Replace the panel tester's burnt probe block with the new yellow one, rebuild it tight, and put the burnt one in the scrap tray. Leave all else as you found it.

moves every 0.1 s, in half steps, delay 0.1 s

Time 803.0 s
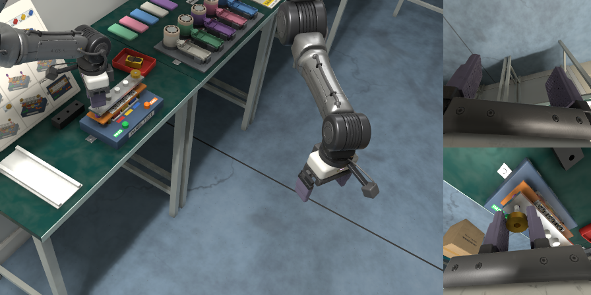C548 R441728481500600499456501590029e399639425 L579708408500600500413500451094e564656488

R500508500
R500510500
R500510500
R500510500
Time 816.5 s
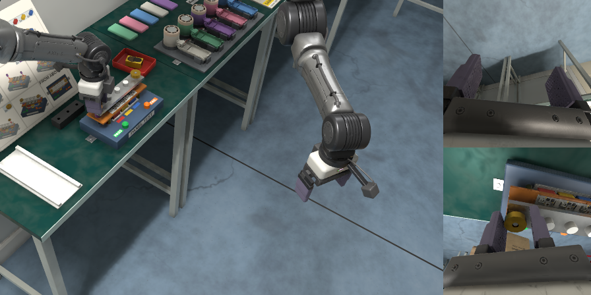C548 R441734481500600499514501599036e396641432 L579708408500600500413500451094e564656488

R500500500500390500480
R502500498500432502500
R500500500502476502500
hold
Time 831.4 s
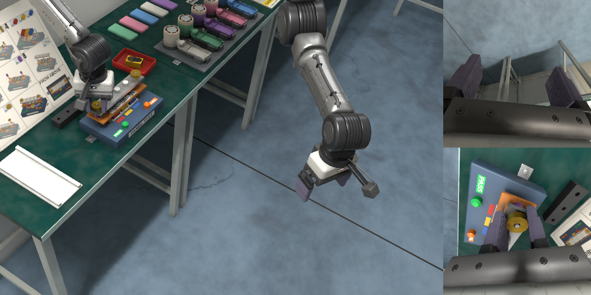C548 R441734481500600500400500503028e390633513 L579708408500600500413500451094e564656488

hold
R501500504500504500500
hold
R498500502500500500500
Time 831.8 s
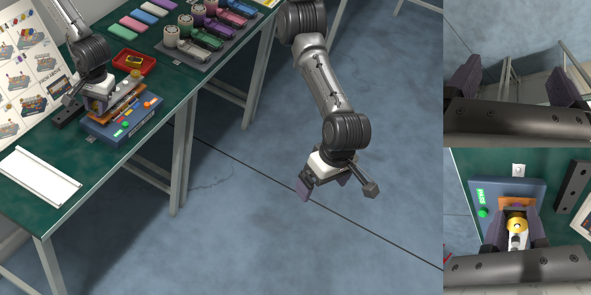C548 R441734481500600500404500528028e395632519 L579708408500600500413500451094e564656488

hold
hold
hold
R498500502500498500512
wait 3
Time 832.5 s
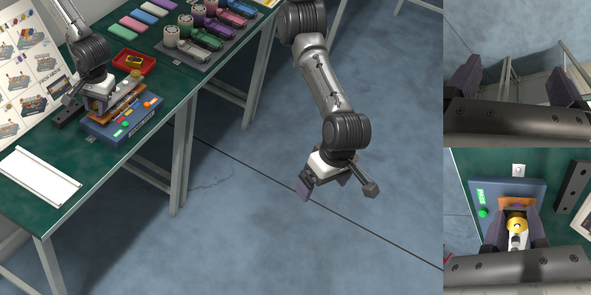C548 R441734481500600500404500528031e395632519 L579708408500600500413500451094e564656488

R502500500
hold
R502498500500500500500
R502482500
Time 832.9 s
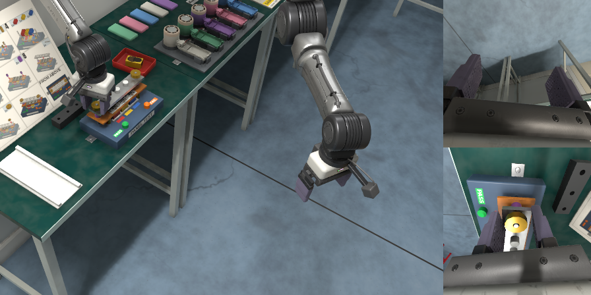C548 R441734481500600500404500527040e395632519 L579708408500600500413500451094e564656488

R502460502500498500500
R506458507500462500500
R509466512500416500500
R512474520500390500500
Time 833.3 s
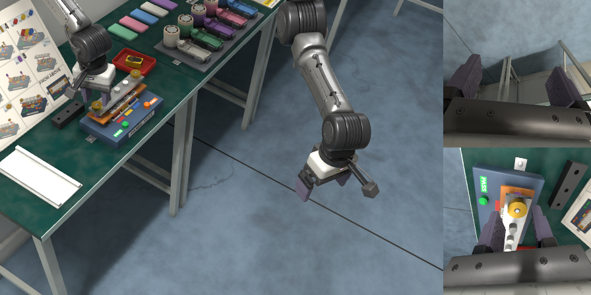C548 R442728482500600500401500517040e391629519 L579708408500600500413500451094e564656488

R519480531500386500500e447502413
R526484544502386500500
R529488549502388500500
R532492554500388500500
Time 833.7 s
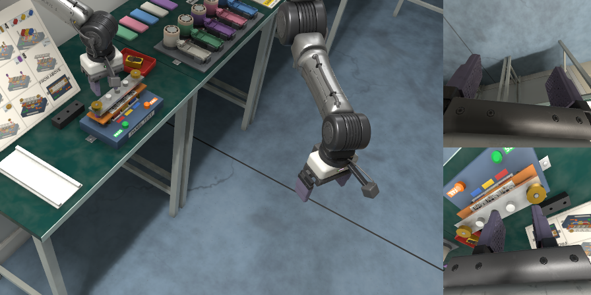C548 R446723490500600500429500430040e380629502 L579708408500600500413500451094e564656488

R533494560500388500500
R536498562502388500500
R535502560502388500500
R535508558500388500500
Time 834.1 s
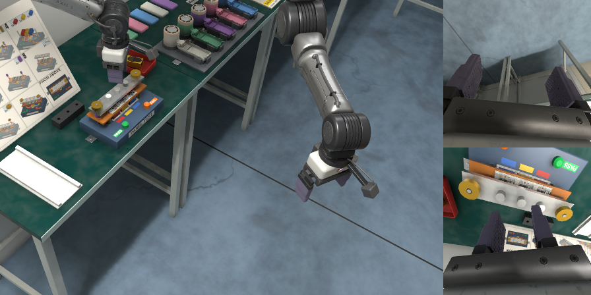C548 R453722501500600500495500400040e382636492 L579708408500600500413500451094e564656488

R532510554500388500500
R529514549500388500500
R525518542502388500500
R519522531502386500500
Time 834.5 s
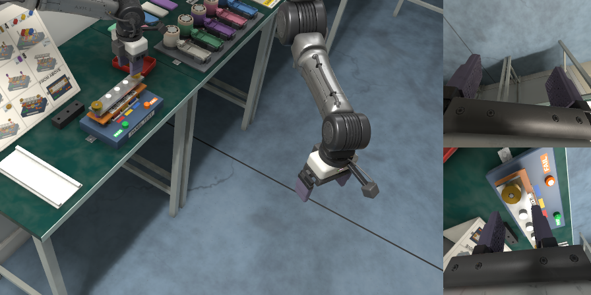C548 R460724514500600499579500438040e390645484 L579708408500600500413500451094e564656488

R512526520500388500500
R506534509500426500500
R501542504500470502476
R498532500
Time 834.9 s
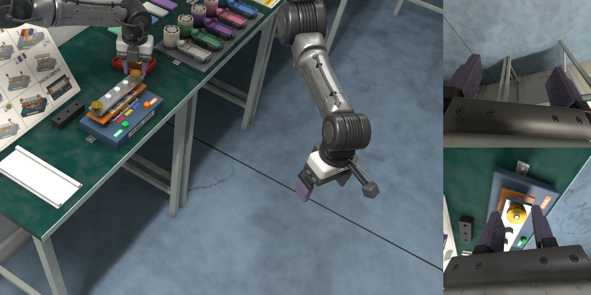C548 R462731517500600500600500499040e399652476 L579708408500600500413500451094e564656488

R500512500502500500500
hold
hold
R500500500
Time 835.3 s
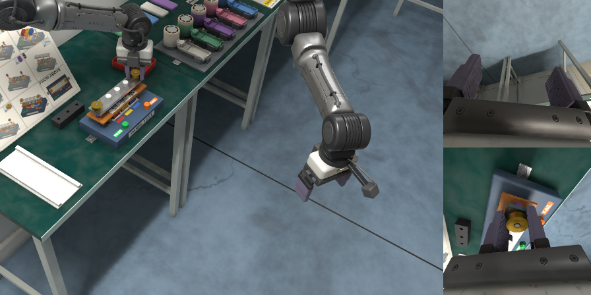C548 R462734517500600500600500501029e401653476 L579708408500600500413500451094e564656488

hold
hold
R500500500500544500500
R500500500500588500500
R500500500500604500500
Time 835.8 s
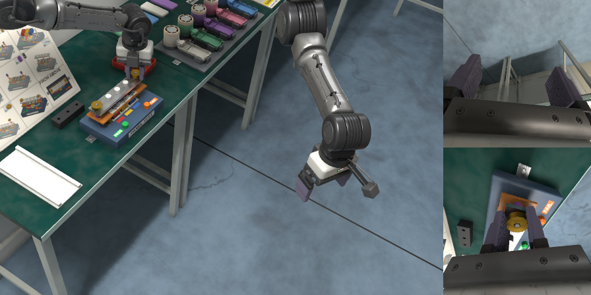C548 R462734517500600500599500488027e400653478 L579708408500600500413500451094e564656488

R500500500500606500500e484478559
R500500500500606500500
R500500500500604500500
R498500500500604500500
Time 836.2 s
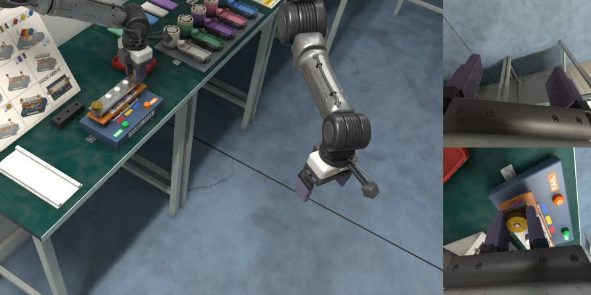C548 R463734517500600500569500428027e396648491 L579708408500600500413500451094e564656488

R498500500500604500500
R498500502500606500500
R498500502500606500500
R498500502500604502500e516470572
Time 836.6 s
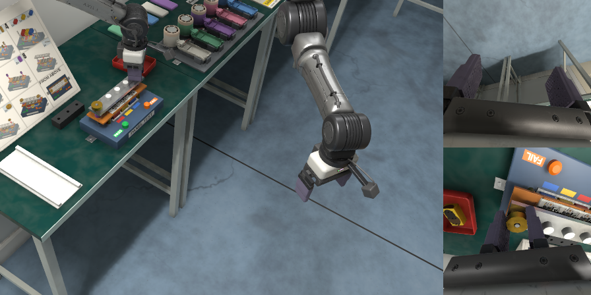C548 R463734517501600500488500401027e396641506 L579708408500600500413500451094e564656488

R498500502500604502500
R498500502500604500500
R498500502500606500500
R498500502502606500500
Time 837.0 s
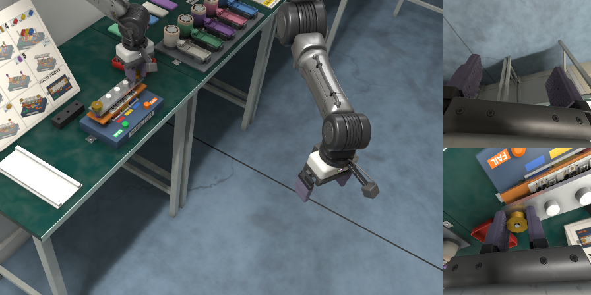C548 R463734517500600500422500438027e401634522 L579708408500600500413500451094e564656488

R498500502502606500500e554464570
R498500502502606500500
R501500504502604500500
R499500504500606500500e573470552
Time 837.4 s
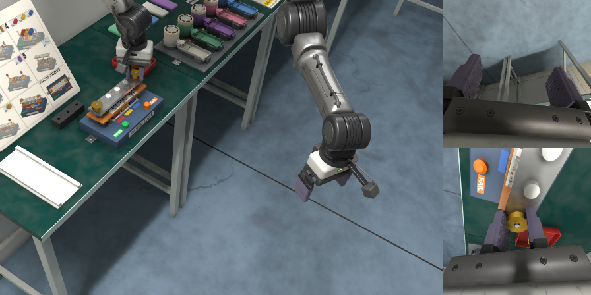C548 R462734517500600500401500512027e412626538 L579708408500600500413500451094e564656488

R499500504500600500500e552480534
R501500504502562500500
hold
R500500502
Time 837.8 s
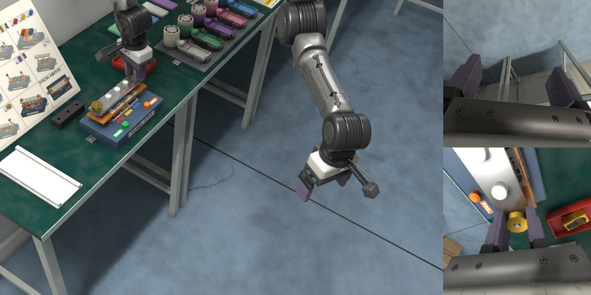C548 R462734517500600499428500570027e423622546 L579708408500600500413500451094e564656488

R500500502500502500500
hold
hold
R500500502500500500513
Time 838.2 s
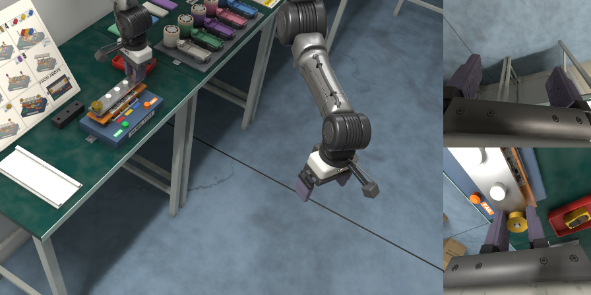C548 R462734517500600499430500571027e424622546 L579708408500600500413500451094e564656488

hold
hold
hold
hold
hold
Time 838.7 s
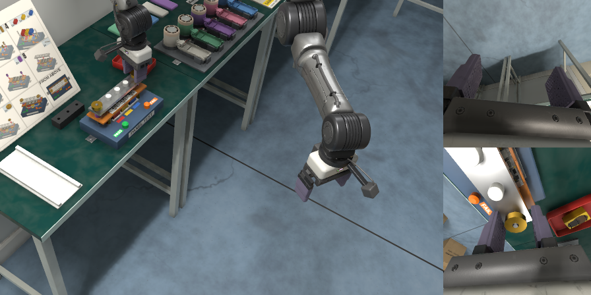C548 R462734518500600499430500571040e424622546 L579708408500600500413500451094e564656488

R502496500
R502478500e479490498
R503456497502506500540e469482500
R513434477500530500500e484472512
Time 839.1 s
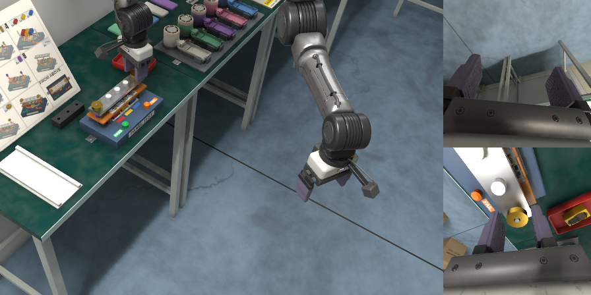C548 R463732517500600499430501571040e422621546 L579708408500600500413500451094e564656488

R533420452500554500500e499478513
R549422432500562500500e498502498
R555430421500558500500e496530480
R553442423500554500500e498546470
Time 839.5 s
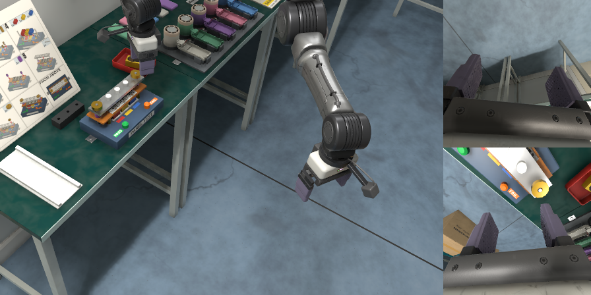C548 R470715506500600500461500592068e420617547 L579708408500600500413500451094e564656488

R549454432500550500500e508548470
R536474447500550500500e522538481
R525490464500546500500e522528487
R513500483500528500500e510516492
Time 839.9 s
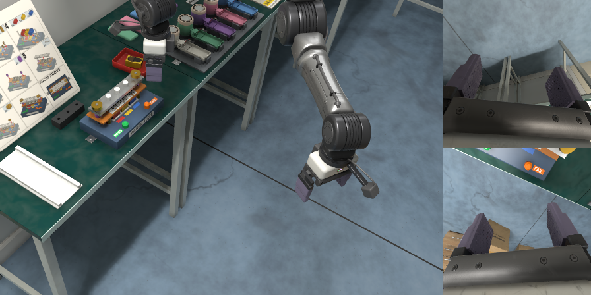C548 R479706493500600500499500600080e422626542 L579708408500600500413500451094e564656488

hold
hold
R500500500500500500500
hold
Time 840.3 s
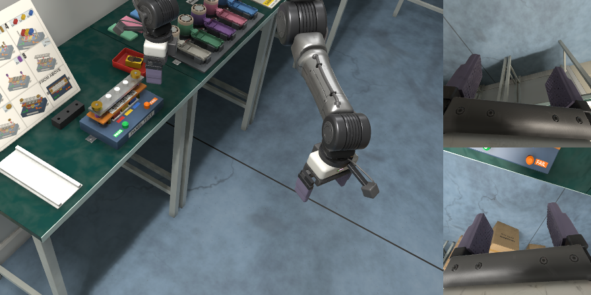C548 R480706492500600500507500600080e423628541 L579708408500600500413500451094e564656488

hold
hold
hold
hold
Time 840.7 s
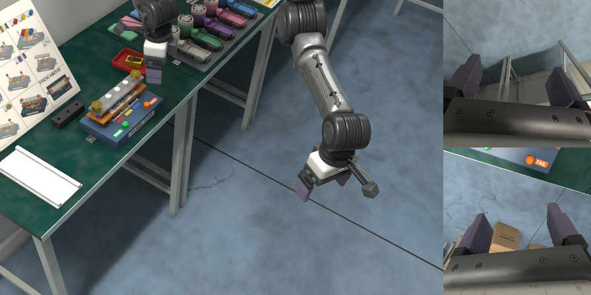C548 R480706492500600500507500600080e423628541 L579708408500600500413500451094e564656488

hold
hold
hold
hold
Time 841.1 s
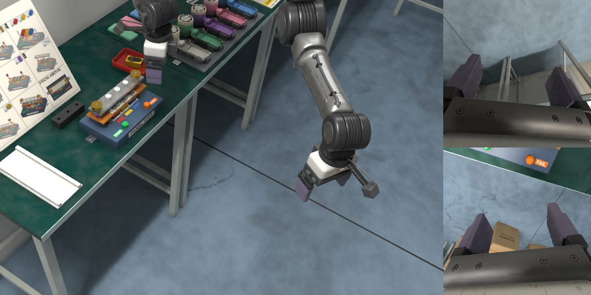C548 R480706492500600500507500600080e423628541 L579708408500600500413500451094e564656488

done
